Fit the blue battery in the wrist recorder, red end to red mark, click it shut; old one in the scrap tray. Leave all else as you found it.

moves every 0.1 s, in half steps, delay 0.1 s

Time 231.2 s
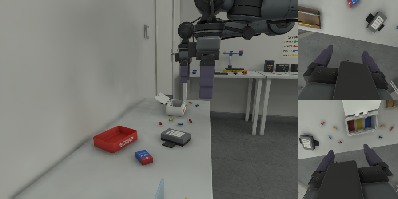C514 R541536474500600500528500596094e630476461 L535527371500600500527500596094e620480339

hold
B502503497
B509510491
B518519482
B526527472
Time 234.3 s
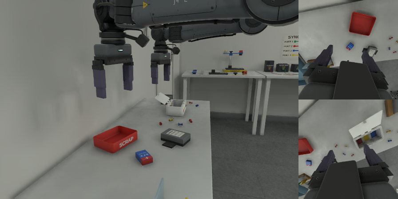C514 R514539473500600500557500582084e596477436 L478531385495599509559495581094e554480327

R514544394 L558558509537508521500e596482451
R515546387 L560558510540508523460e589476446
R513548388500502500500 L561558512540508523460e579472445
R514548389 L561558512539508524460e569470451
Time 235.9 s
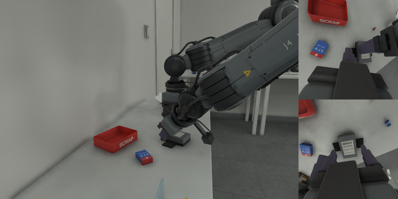C514 R522568412500600500560500580078e605479418 L510568396467570563573477564000e579472314

R500500500500500500488
R502508499 L503506505
R504518498 L508512510
R502528499 L512520514
R500532500 L516526516
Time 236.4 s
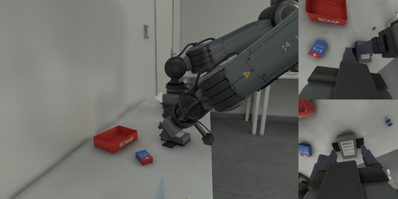C514 R522571412500600500560500580066e603478417 L511569397467570563573477564000e579473316

R500528500 L513522516
R502520499500500500460 L511516512
R502510499501500502460 L509514509
R502502499501500502490 L507514508
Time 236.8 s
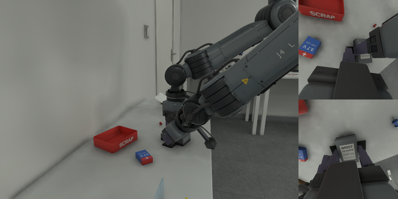C514 R522575412500600500560500580057e601478416 L514574400467570563573477564000e577474319

R500502500500500500490 L504514507
R500502500500500500490 L502512504
L503508501
R501502497
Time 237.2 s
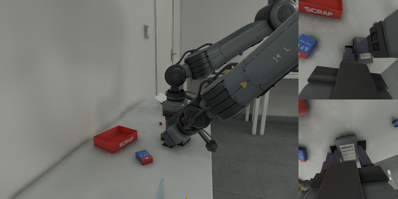C514 R522575412500600500560500580057e601478417 L514576401467570563573477564000e576474320

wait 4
R501498497
R501490497
R501478497
R502470499
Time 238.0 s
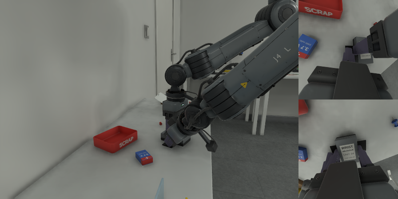C514 R522574412500600500560500580057e603478417 L514576401467570563573477564000e576474320

R506462506 L501498497
R510452515 L498488496497500499540
R526438531 L496476497494500497540
R542428547 L501472502488500491540
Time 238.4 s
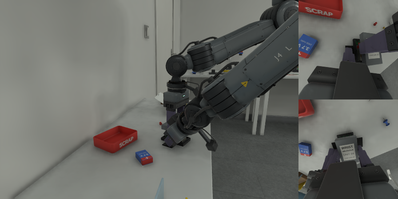C514 R523566414499600500560500580057e607479418 L514575401467571563573477564000e577474319

R555436566 L507482512478496485540e510496506
R563450577 L513492520469494481540e499502519
R570464585 L514496525465494478531e482510526
R572474588 L516496525463494479500e469514531
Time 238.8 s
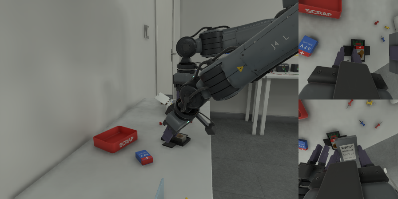C514 R534552427499600500560500580057e623480424 L515571403474583550570480569033e579473321

R568482581 L515496524463494479500e454518532
R557486569 L517494523462494477500e445518542
R533492539 L516494521461494478500
R509498513 L515492524463494479500
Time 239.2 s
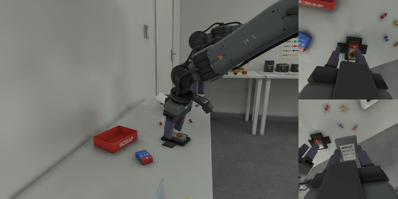C514 R550547445499600500560500580057e636478421 L519570409489597521563491577050e567477331

L512492518471494484500e441506551
L508494510478496489500e448504531
L503500501485498494500e468502517
hold
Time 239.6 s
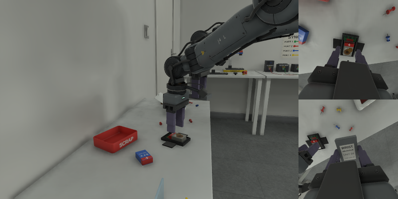C514 R550547446500600500560500580057e636478421 L522568412499600502560499580050e558478338

L501500502
hold
L500502500
L504508500
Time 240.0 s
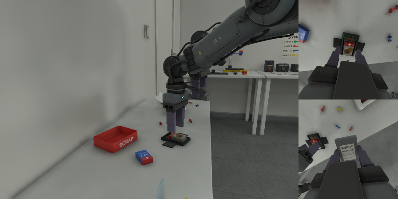C514 R550547446500600500560500580057e636478421 L522569412500600500559501580050e557478339

L509518500502500499496
L509526500e501500502
L506528499e493502499
L501524497e494500501
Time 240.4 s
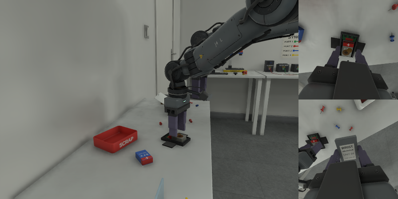C514 R550547446500600500560500580057e636478421 L524574412500600500560500580046e557478340

L500516500500500500460
L500508500500500500460
L500504500500500500466
hold
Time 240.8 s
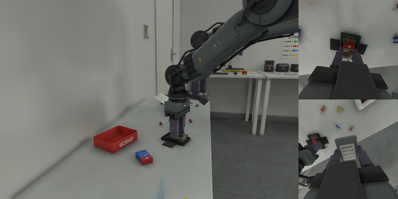C514 R550547446500600500560500580057e636478421 L524575412500600500559500580033e556478341

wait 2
L496488497
L487472498500502500500
L459452500500506500500
L429442500500508500500
